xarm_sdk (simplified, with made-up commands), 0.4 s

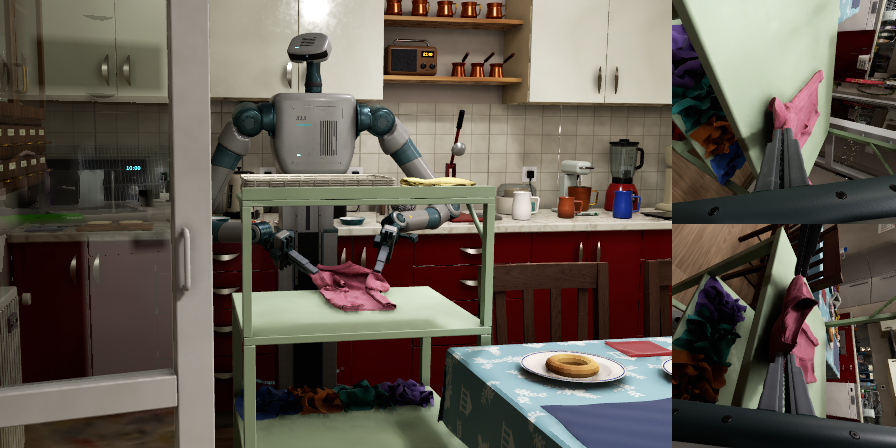R 431 -63 857, 67 60 -43, 53 0 85, 4. L 451 145 860, 76 -42 -50, 56 0 83, 2. Base. Camera 2793 -467 1301, -97 20 -12, 20 98 1
right.set_servo_cartesian([431.1, -62.5, 857.2, 116.6, -18.6, 122.8])
right.set_gripper_position(24)
left.set_servo_cartesian([451.5, 145.0, 859.7, 121.3, 13.5, 69.2])
left.set_gripper_position(13)
base.move(0.0, 0.0, 0.0)

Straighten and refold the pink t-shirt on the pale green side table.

right.set_servo_cartesian([406.1, -63.5, 834.0, 105.9, -12.9, 128.1])
right.set_gripper_position(0)
left.set_servo_cartesian([425.2, 144.4, 839.0, 109.9, 10.2, 64.4])
left.set_gripper_position(8)
base.move(0.1, 0.1, 0.0)
